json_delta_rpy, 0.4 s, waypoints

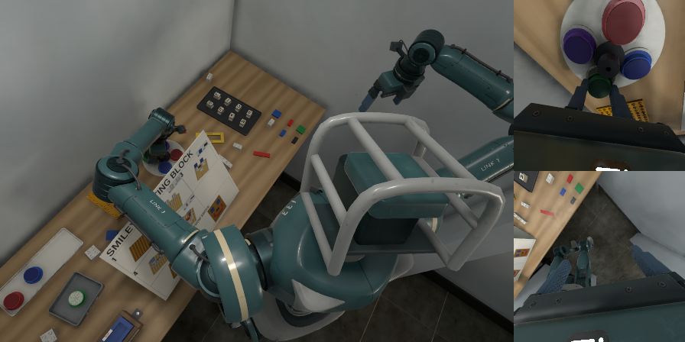R 335 -345 382, 0 0 -100, 0 -100 0, 110. L 555 295 37, 5 30 -95, -100 9 -2, 39. Base. Camera -20 289 1061, 35 -29 -89, -37 -92 15

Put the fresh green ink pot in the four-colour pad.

{"right": {"position": {"x": -0.1, "y": 0.0, "z": 0.0}}, "left": {"position": {"x": 0.3, "y": -3.5, "z": -7.3}, "rotation": {"roll": -1.0, "pitch": 0.2, "yaw": 0.0}, "grip": 0.26}, "base": {"forward": -0.1, "left": 0.0, "turn_left": 0.0}}
